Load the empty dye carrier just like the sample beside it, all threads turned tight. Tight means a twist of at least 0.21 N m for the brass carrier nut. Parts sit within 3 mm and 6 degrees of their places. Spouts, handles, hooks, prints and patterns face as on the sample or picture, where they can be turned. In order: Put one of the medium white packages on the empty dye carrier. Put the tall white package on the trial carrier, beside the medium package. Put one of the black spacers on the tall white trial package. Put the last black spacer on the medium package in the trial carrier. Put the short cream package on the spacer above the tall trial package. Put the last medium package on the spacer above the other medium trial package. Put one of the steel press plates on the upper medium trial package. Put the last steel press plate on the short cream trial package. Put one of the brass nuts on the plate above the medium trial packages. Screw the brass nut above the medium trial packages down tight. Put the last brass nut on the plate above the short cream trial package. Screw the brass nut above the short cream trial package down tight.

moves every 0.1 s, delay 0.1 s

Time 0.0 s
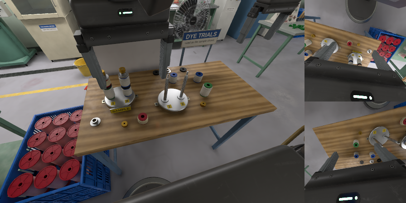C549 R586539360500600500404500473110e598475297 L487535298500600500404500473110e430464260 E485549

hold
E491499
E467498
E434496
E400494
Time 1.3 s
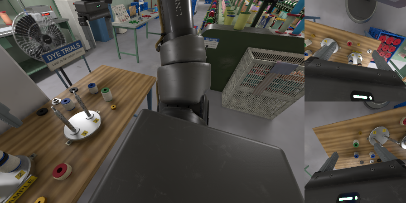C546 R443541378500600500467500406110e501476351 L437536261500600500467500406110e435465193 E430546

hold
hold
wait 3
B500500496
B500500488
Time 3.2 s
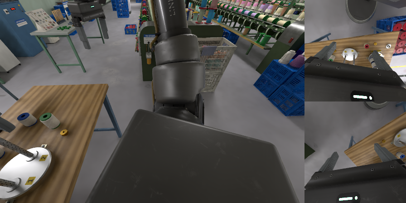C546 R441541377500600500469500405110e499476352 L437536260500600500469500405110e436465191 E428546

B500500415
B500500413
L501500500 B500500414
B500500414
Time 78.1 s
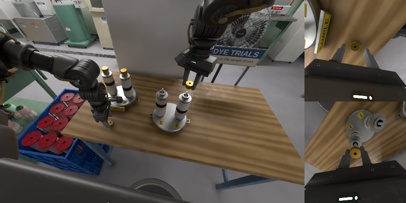C549 R533575339500600500424500565030e576486293 L440629331500600500508500400056e387531329 E511549

R500511499
R500508499
R500506500
R500505500
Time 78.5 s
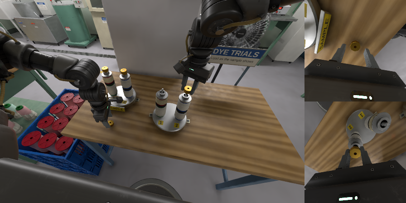C549 R533581338500600500424500565030e576488296 L440629331500600500508500400056e387531329 E511549

R500505500
hold
hold
R500501500
R500498500
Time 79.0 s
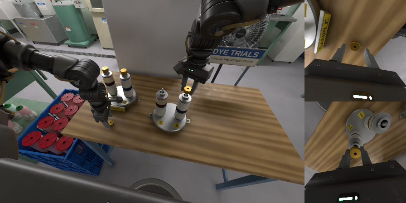C549 R533581339500600501424500565030e576489296 L440629331500600500508500400056e387531329 E511549

hold
R499500499
R499503499
R500505499
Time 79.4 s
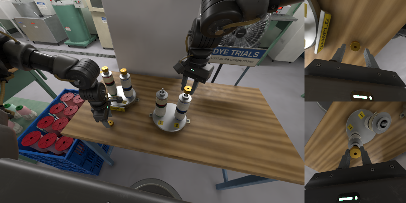C549 R533581338500600500424500565030e576488296 L440629331500600500508500400056e387531329 E511549

hold
hold
R500500500
R500497500
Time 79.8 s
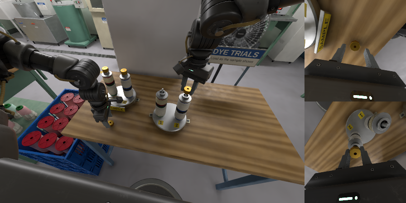C549 R533581339500600501424500565030e577489296 L440629331500600500508500400056e387531329 E511549

R501498501
R502500501
R502504501
R501505501
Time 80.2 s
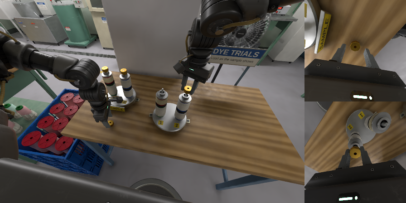C549 R533581339500600500424500565030e577489296 L440629331500600500508500400056e387531329 E511549

R500504500
hold
hold
hold
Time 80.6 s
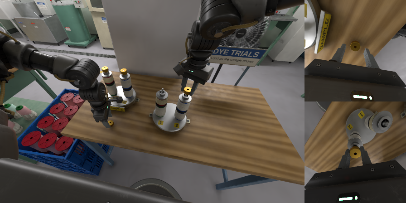C549 R533583339500600500424500565030e577489297 L440629331500600500508500400056e387531329 E511549

R500502500
R500504500
R500506500
R501505500500503500500
R501503500500521500500
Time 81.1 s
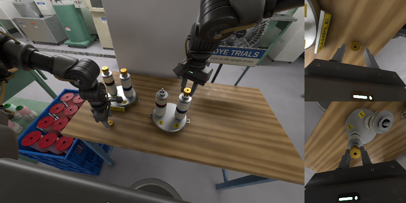C549 R533584339500600500424500565030e577490297 L440629331500600500508500400056e387531329 E511549

R500501500500542500500
R501500500500553500500e505507505
R501500500500556500500
R501500500500556500500
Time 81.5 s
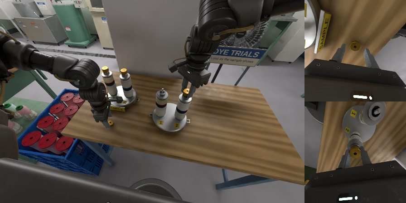C549 R533585339500600500461500592030e578493299 L440629331500600500508500400056e387531329 E511549

R501500500500556500500
R501500499500556500500
R501500499500555500500
R501500499500556500500e505508504
